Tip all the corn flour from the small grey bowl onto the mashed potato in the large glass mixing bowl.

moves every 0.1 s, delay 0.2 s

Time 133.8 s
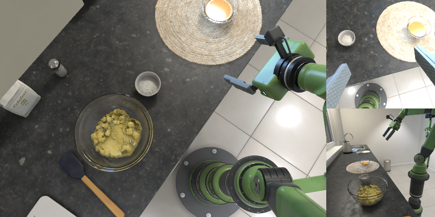C576 R546662319462578551563481575104

hold
R495505502500498500500
R487514505499495501500
R477524509498491502500
R469532511498488503500
R464537512498486503500
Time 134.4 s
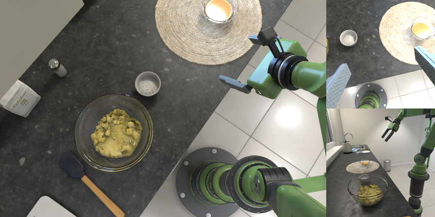C576 R542666321459578548560483578104

R463538511498485503500
R463539510498483504500
R463539510498482504500
R464538508497482504500
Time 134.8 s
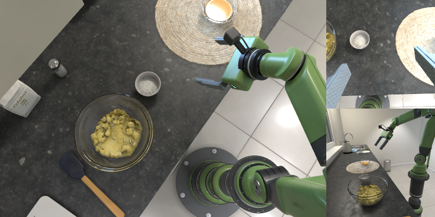C576 R527682326447577535542488590104

R464536506497482504500
R467534504497482504500
R469532502497481504500
R471530501498481505500
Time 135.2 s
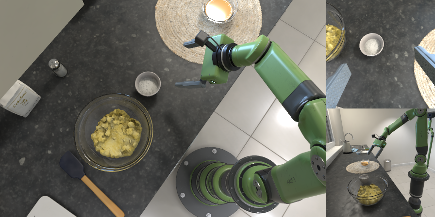C576 R512698329436575517518493598104

R473528499498482505500
R477525496497482504500
R479522494497482504500
R483519494498484503500
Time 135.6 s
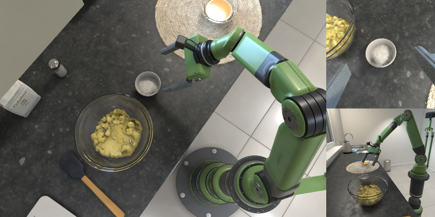C576 R500710330430571495491498600104

R488514495498488503500
R494507497499493502500
R498503498
hold
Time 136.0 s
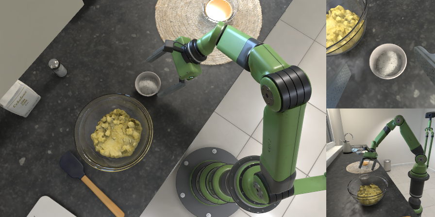C576 R494718327430568478470500595104

hold
R499500501
R492503502
R486508502
R484518500
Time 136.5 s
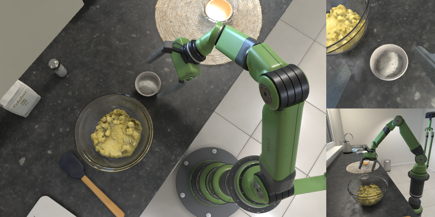C576 R493718327430567477469500595104

R486527498
R490530498
R494528498
R496523499
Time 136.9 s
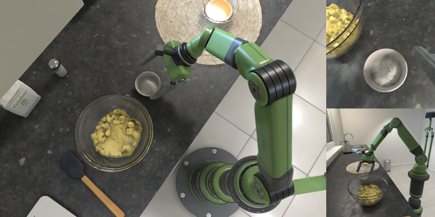C576 R487725327430567477469500595104

R497519499
R497517499
R497516499
R498509499
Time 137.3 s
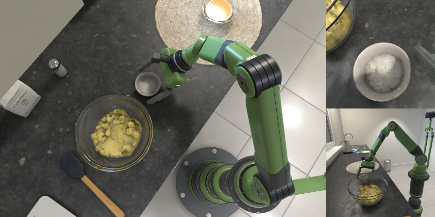C576 R485735327430567477469500595104

R500503500
hold
R500500501500500500463
R500500500
hold
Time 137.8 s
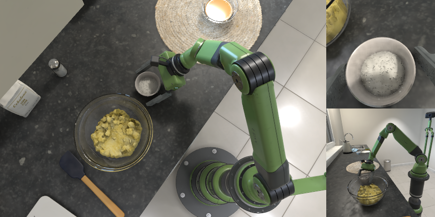C576 R484740327430567477469500595104

hold
hold
hold
hold
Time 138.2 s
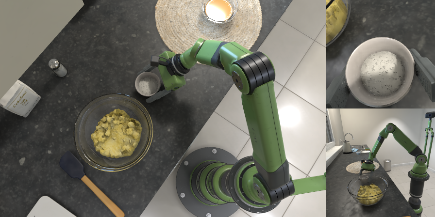C576 R484740327430567477469500595080

hold
hold
hold
R500488500
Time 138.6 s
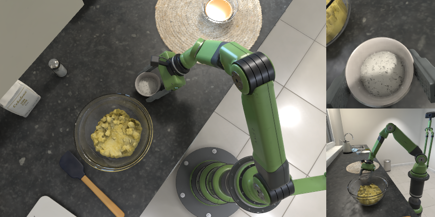C576 R484740327430567477469500595080

R500475500
R500462500
R499454499
R498448497
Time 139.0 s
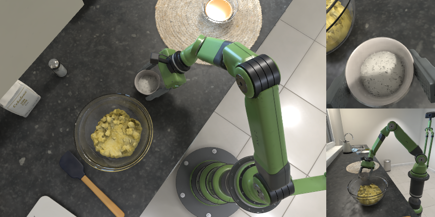C576 R484733327430567477469500595080

R498445496
R497444494500499500500
R496445491
R494448486499499500500
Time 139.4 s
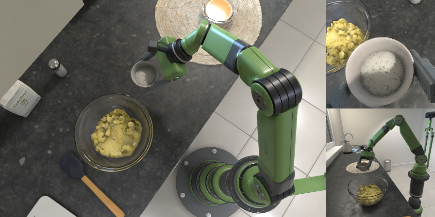C576 R484710325430568478469500595080

R491452480499498500500
R486461469499498500500
R482474460497500499500
R479492454493504498500
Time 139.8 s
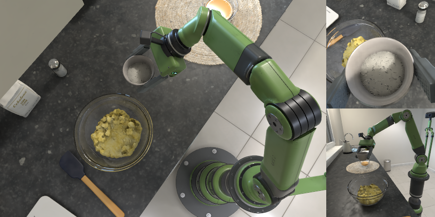C576 R480689318431568476467500594080

R479508452489507496500
R481517456487509495500
R483521460486511494500
R485522465486512494500
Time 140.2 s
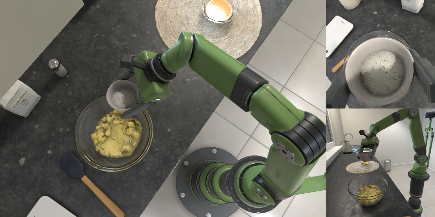C576 R471687299432568473474513596080

R486522468486512493500
R488522471486512493500
R489521473487512493500
R491517478489510494500
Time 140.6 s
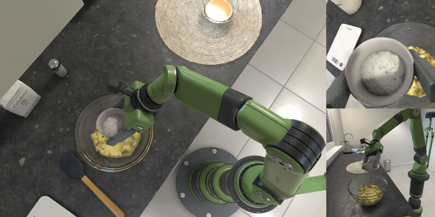C576 R464697284433568470493534594080

R493513484492508496500
R496507491495504498500
R499502497498501499500
hold
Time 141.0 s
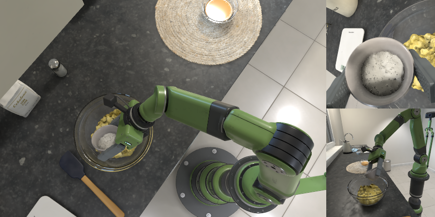C576 R460704276434569470509547588080

hold
hold
hold
R499502498495505497500
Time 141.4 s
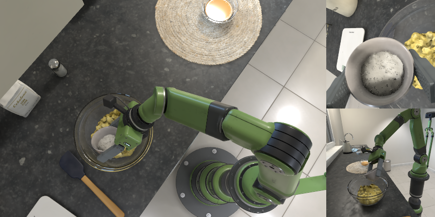C576 R460704276434569469509548587080

R498505495490510494500
R498506494488512492500
R498506495488512491500
R498505495487512491500
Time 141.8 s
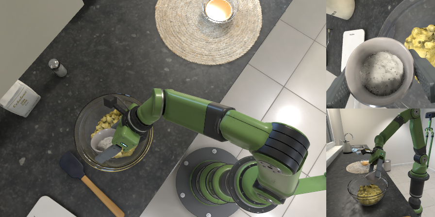C576 R460705274435569468520555581080

R498504494487512492500
R498503494488512492500
R498502495488513491500
R498501496488513491500
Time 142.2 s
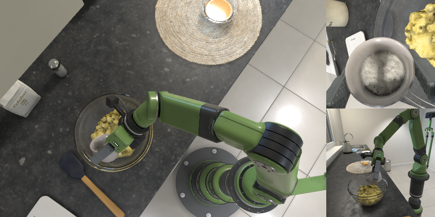C576 R459707272438571466541565564080

R498500496488513492500
R498500496487512493500
R498500496487512494500
R498499497487513494500
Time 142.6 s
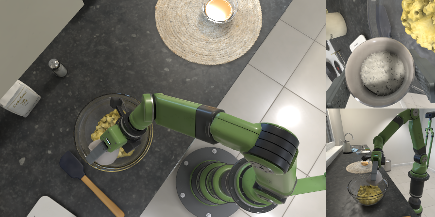C576 R458708270440572465559569542079

R499499497486512494500
R498498498486511495500
R498498499487510496500
R499497500487509497500
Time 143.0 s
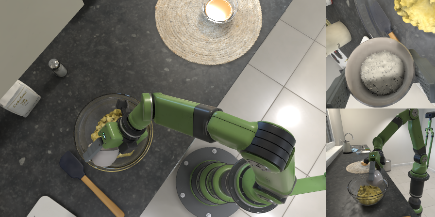C576 R457708269440570461570569516079

R499497501487508499500
R499497501488507500500
R499497501488505500500
R499497502488504501500
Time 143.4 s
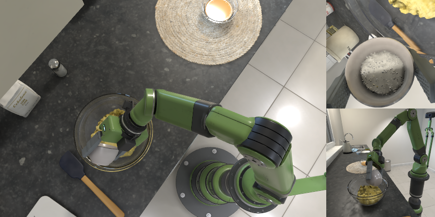C576 R456707269436564456573568493079

R499496503488504502500
R500495504488503503500
R500494504487502504500
R500494505487502504500
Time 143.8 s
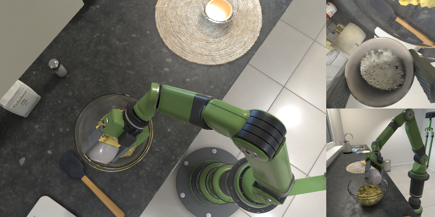C576 R456705270432554450571567476079

R501492506488501504500
R502491507488500504500
R502489507487500505500
R502487508485500505500
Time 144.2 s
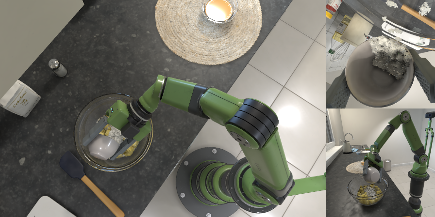C576 R457702272428540443566565463079

R502484510484500505500
R503481512483499505500
R504479513482498506500
R505478513482497506500
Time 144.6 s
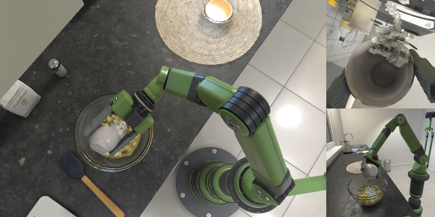C576 R458696276426521436561560449079

R505478512482497505500
R505479511482496505500
R505481509484496505500
R503488506490498503500
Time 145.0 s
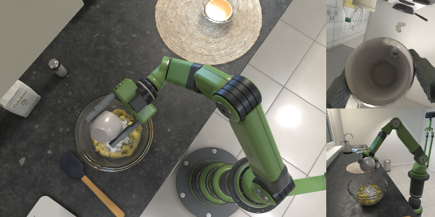C576 R460687281428497431559550437079

hold
hold
hold
hold
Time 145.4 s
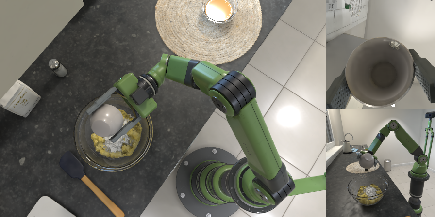C576 R461683283430486430559545432079

hold
hold
hold
hold
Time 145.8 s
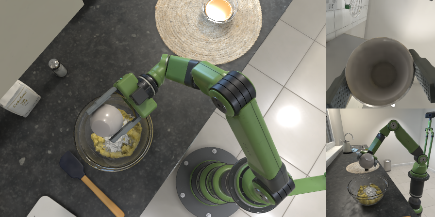C576 R461683283430486430559545433079

hold
hold
hold
R500501501505501499500
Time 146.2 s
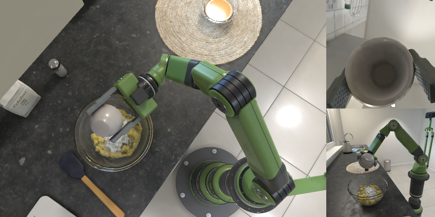C576 R461683283430486430559545433079

R501502503511502497500
R502502506517503495500
R504503509522503494500
R507503514526503492500
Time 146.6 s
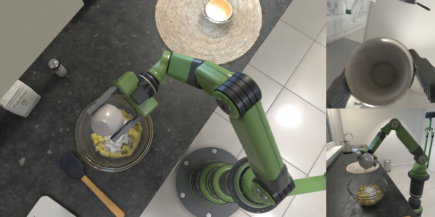C576 R461683284428496430559550437079

R509502518529503491500
R511501521531501491500
R513500524531499491500
R514499526531497492500
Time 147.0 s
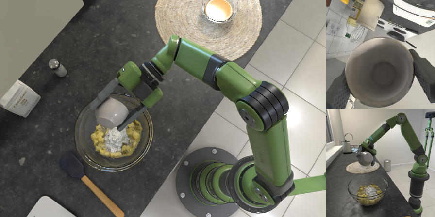C576 R464684290428531439564564457079

R514499526531494495500
R514499524529490499500
R513498523527486503500
R511499521526482506500
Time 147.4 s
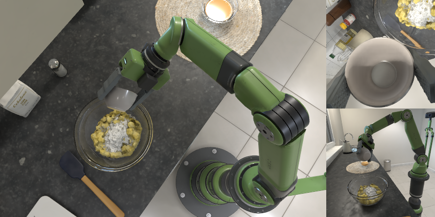C576 R471684301436563456572569492079

R509500518524481509500
R509500517522480511500
R508500516521480512500
R507502515521480513500
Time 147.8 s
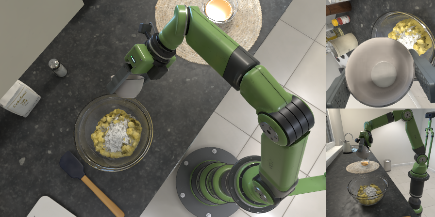C576 R475684310439572466562570537079

R507504515521480513500
R507506515521480513500
R507508514522479514500
R506511513522480513500
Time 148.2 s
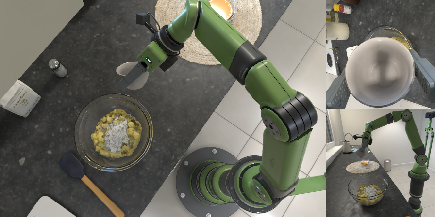C576 R479685316436571470533561572079

R506514513523481512500
R506518512523481511500
R505523510524481510500
R504526508523481509500
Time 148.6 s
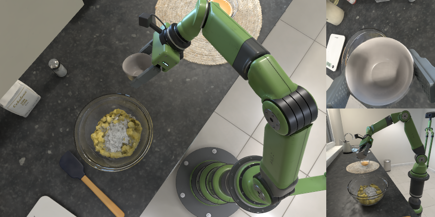C576 R482690322432568474499535594079

R503529507520483508500
R503539506513489505500
R503548505506495502500
R502554503
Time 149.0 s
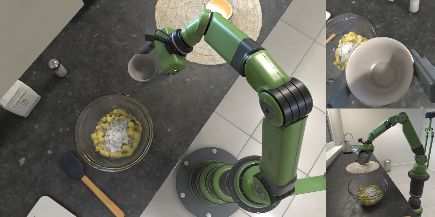C576 R483702325430567477472504596079

R502555502
R501548501
R501538500
R500527500501500500500
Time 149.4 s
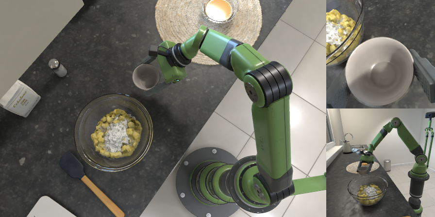C576 R484725326430567477469501595079

R500520500
R500517500
R500515500
R500509500
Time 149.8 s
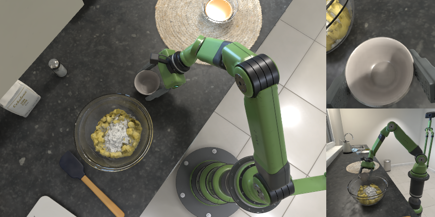C576 R484736327430568477469500595079

hold
hold
R501500500500500500524
hold
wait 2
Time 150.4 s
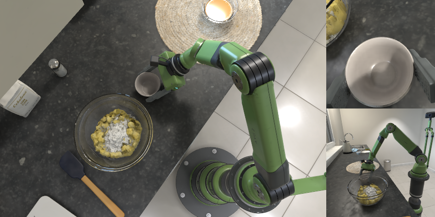C576 R484740326430567477469500595079

hold
hold
R500498501
R504486502
